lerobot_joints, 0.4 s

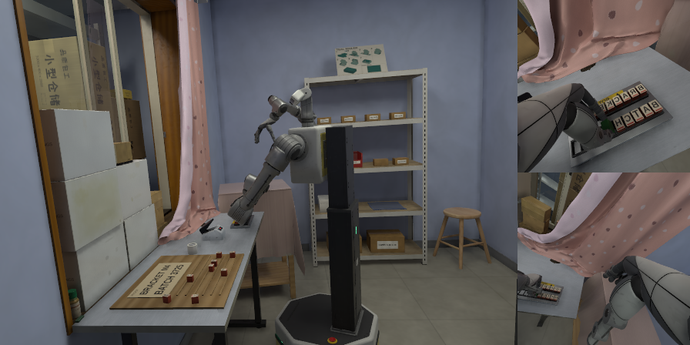R joints 87 90 -42 133 -85 93 -114, 407 -242 483, 0 0 -100, 100 0 0, 104, tips 9 -10 133, 25 112 135, 7 113 135, -11 113 131. L joints 35 18 -68 116 14 -102 108, 482 -44 52, -14 -28 -95, -91 -34 23, 8, tips 16 -35 134, 17 -68 135, 7 -49 67, -11 -46 60. Torso joints 733. Base. Camera -474 1725 598, 43 -89 -14, -90 -42 -7
{"right_j1.pos": 87.4, "right_j2.pos": 90.1, "right_j3.pos": -41.6, "right_j4.pos": 132.8, "right_j5.pos": -84.5, "right_j6.pos": 92.7, "right_j7.pos": -113.6, "right_grip.pos": 100, "right_thumb_x.pos": 8.8, "right_thumb_y.pos": -10.0, "right_thumb_z.pos": 133.1, "right_index_x.pos": 24.9, "right_index_y.pos": 112.3, "right_index_z.pos": 134.9, "right_middle_x.pos": 6.5, "right_middle_y.pos": 112.7, "right_middle_z.pos": 135.3, "right_ring_x.pos": -11.4, "right_ring_y.pos": 113.1, "right_ring_z.pos": 131.3, "left_j1.pos": 35.5, "left_j2.pos": 18.4, "left_j3.pos": -68.4, "left_j4.pos": 116.2, "left_j5.pos": 13.9, "left_j6.pos": -101.7, "left_j7.pos": 107.9, "left_grip.pos": 7, "left_thumb_x.pos": 16.0, "left_thumb_y.pos": -34.8, "left_thumb_z.pos": 133.8, "left_index_x.pos": 17.4, "left_index_y.pos": -68.1, "left_index_z.pos": 135.2, "left_middle_x.pos": 6.6, "left_middle_y.pos": -49.0, "left_middle_z.pos": 67.2, "left_ring_x.pos": -10.8, "left_ring_y.pos": -46.3, "left_ring_z.pos": 59.9, "t1.pos": 732.5, "forward.pos": 0.0, "left.pos": 0.0, "turn_left.pos": 0.0}

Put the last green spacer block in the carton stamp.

{"right_j1.pos": 87.3, "right_j2.pos": 90.2, "right_j3.pos": -41.6, "right_j4.pos": 132.7, "right_j5.pos": -84.5, "right_j6.pos": 92.7, "right_j7.pos": -113.8, "right_grip.pos": 100, "right_thumb_x.pos": 8.8, "right_thumb_y.pos": -9.9, "right_thumb_z.pos": 133.1, "right_index_x.pos": 24.9, "right_index_y.pos": 112.2, "right_index_z.pos": 134.9, "right_middle_x.pos": 6.5, "right_middle_y.pos": 112.7, "right_middle_z.pos": 135.4, "right_ring_x.pos": -11.4, "right_ring_y.pos": 113.0, "right_ring_z.pos": 131.4, "left_j1.pos": 38.4, "left_j2.pos": 15.6, "left_j3.pos": -73.7, "left_j4.pos": 113.2, "left_j5.pos": 10.2, "left_j6.pos": -107.2, "left_j7.pos": 109.1, "left_grip.pos": 0, "left_thumb_x.pos": 16.0, "left_thumb_y.pos": -53.6, "left_thumb_z.pos": 127.9, "left_index_x.pos": 19.7, "left_index_y.pos": -49.3, "left_index_z.pos": 129.1, "left_middle_x.pos": 6.6, "left_middle_y.pos": -49.1, "left_middle_z.pos": 67.2, "left_ring_x.pos": -10.7, "left_ring_y.pos": -46.3, "left_ring_z.pos": 59.8, "t1.pos": 732.0, "forward.pos": 0.1, "left.pos": 0.0, "turn_left.pos": 0.0}
